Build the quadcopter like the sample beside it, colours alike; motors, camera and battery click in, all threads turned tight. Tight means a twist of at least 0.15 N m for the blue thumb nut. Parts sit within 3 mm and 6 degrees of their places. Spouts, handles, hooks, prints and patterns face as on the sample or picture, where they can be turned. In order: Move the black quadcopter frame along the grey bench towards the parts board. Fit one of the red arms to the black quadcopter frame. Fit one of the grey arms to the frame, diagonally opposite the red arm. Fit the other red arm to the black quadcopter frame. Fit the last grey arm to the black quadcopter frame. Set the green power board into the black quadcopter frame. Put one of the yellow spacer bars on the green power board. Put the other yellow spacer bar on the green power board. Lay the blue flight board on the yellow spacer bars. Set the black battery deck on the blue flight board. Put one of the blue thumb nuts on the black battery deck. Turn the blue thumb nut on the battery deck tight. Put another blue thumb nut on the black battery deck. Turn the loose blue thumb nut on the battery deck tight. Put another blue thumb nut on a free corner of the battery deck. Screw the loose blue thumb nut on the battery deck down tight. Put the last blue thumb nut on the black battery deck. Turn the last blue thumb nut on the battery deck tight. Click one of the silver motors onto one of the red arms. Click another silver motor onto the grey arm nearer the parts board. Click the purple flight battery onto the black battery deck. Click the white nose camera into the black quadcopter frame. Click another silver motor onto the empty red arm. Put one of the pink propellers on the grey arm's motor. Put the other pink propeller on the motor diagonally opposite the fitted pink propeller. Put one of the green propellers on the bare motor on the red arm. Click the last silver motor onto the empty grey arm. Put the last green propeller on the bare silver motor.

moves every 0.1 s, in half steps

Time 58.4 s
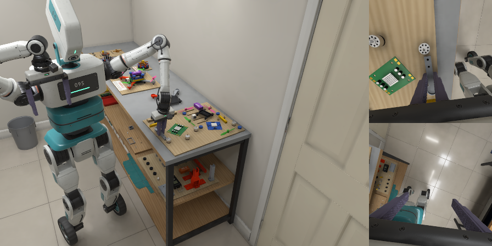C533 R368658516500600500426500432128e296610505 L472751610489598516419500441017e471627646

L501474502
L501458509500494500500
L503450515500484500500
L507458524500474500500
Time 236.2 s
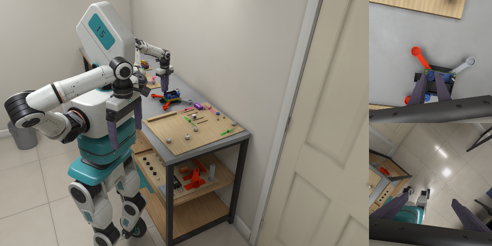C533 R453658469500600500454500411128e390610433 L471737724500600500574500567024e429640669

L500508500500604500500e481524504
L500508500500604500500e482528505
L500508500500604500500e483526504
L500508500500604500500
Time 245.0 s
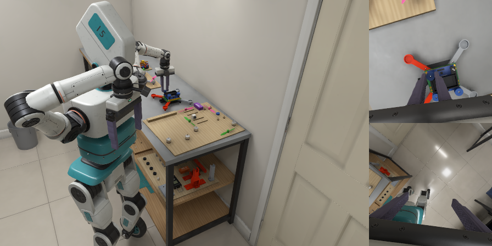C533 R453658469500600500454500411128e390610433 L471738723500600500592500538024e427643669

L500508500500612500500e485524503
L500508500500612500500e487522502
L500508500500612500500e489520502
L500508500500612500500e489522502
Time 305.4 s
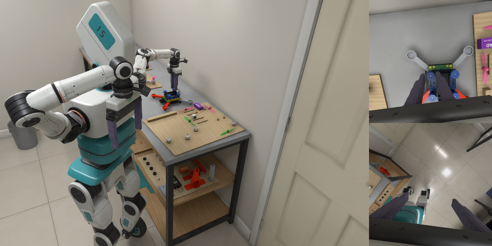C533 R453658469500600500454500411128e390610433 L487738732500600500561500421032e441658674

L500500500500390500500e503496501
L500500500500390500500
L500500500500390500500
L500500500500392500500
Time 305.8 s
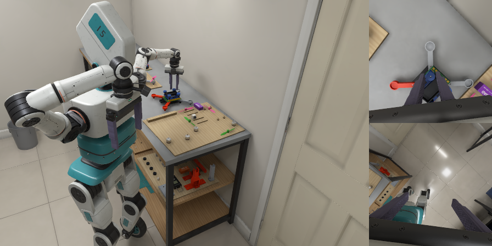C533 R453658469500600500454500411128e390610433 L487738732500600500598500481032e442656674

L502500499500392500500e502494499
L500500500500390500500
L500500500500390500500
L500500500500392500500
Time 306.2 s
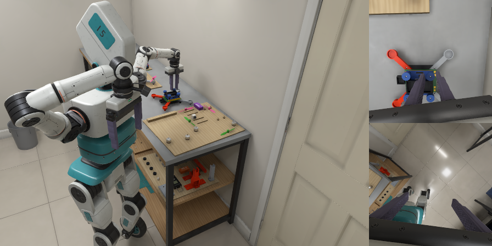C533 R453658469500600500454500411128e390609433 L487738732500600500574500567032e443654674

L500500500500392500500e502496499
L500500500500390500500
L500500500500390500500
L500500500500390500500
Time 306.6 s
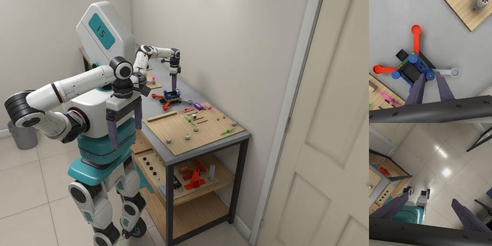C533 R453658469500600500454500411128e390610433 L487738732500600500501500600032e444652673

L500502500500392500500
L500502500500400500500e503494498
L500502500500436500500
hold
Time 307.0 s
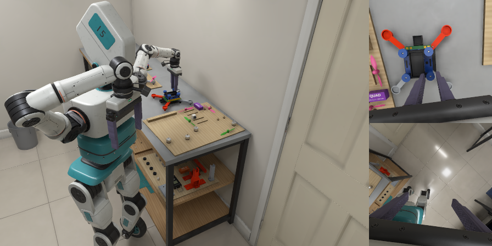C533 R453658469500600500454500411128e390610433 L488738732500600500445500584032e445651673

hold
L500500500500500500500
hold
hold
L500500500500500500468
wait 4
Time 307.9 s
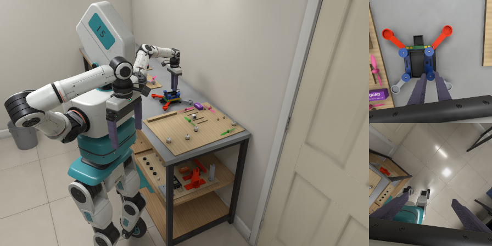C533 R453658469500600500454500411128e390610433 L488738732500600500445500584025e445650673

hold
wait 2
L500504500500518500500
L500506500500538500500
L500508500500570500500
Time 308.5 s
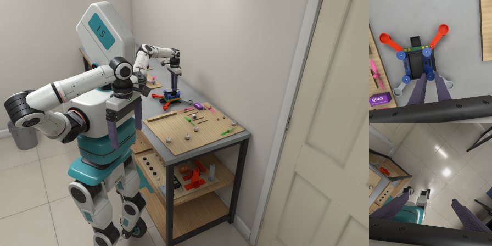C533 R453658469500600500454500411128e390610433 L488738732500600500457500590024e445651673

L500508500500596500500
L500508500500610500500
L500508500500612500500e489516502
L500508500500612500500e489518502
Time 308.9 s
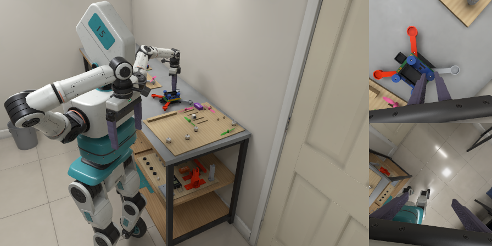C533 R453658469500600500454500411128e390610433 L488738732500600500521500598024e443653673

L500508500500614500500e494512502
L500508500500614500500e494514502
L498508501500612500500e494514502
L498508501500612500500e497512502
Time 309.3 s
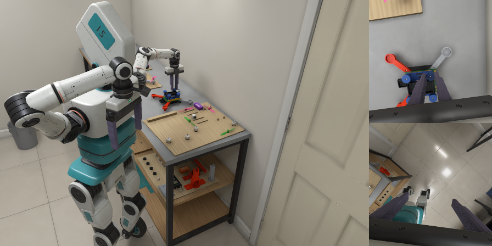C533 R453658469500600500454500411128e390610433 L487738731500600500591500540024e442655674

L500508500500612500500e496510501
L500508500500612500500e493514500
L500508500500614500500
L500508500500614500500
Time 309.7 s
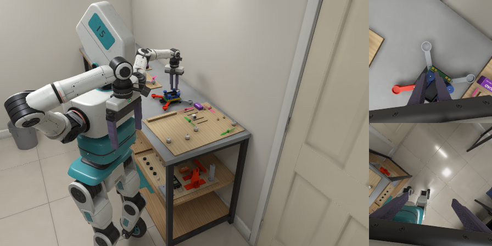C533 R453658469500600500454500411128e390610433 L487738731500600500591500459024e441658674

L500508500500612500500
L500508500500612500500
L500508500500614500500
L500508500500614500500e492514498
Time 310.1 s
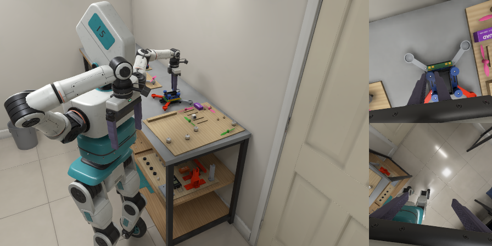C533 R453658469500600500454500411128e390610433 L487738732500600500531500405024e441658674

L500508500500612500500
L500508500500612500500
L500508500500614500500
L500508500500614500500
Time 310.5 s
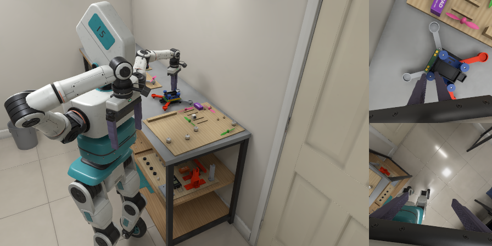C533 R453658469500600500454500411128e390610433 L487738732500600500450500413024e441660674

L500508500500612500500e494510499
L500508500500612500500e494510499
L500508500500614500500e494512499
L500508500500614500500
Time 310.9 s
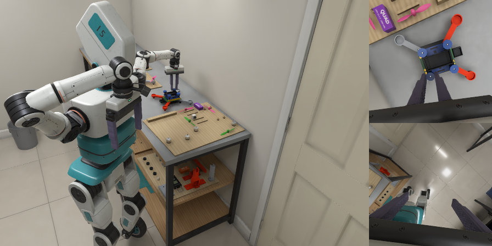C533 R453658469500600500454500411128e390610433 L487738732500600500405500469024e441662674

L500506500500608500500
L500504500500582500500
L500500500500552500500
L500500500500526500500
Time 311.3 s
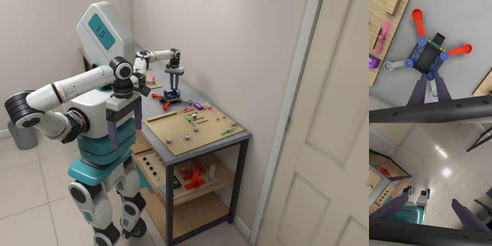C533 R453658469500600500454500411128e390610433 L487738732500600500407500536024e440662674

L500500500500510500500
hold
hold
L500500500500500500510
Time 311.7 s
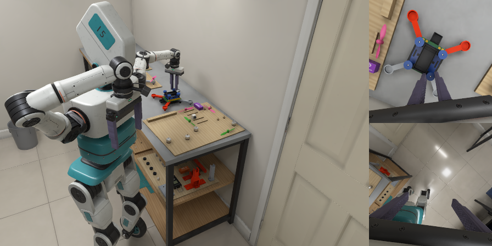C533 R453658469500600500454500411128e390610433 L487738732500600500410500543024e440662674

L500500500500500500508
hold
hold
hold
hold
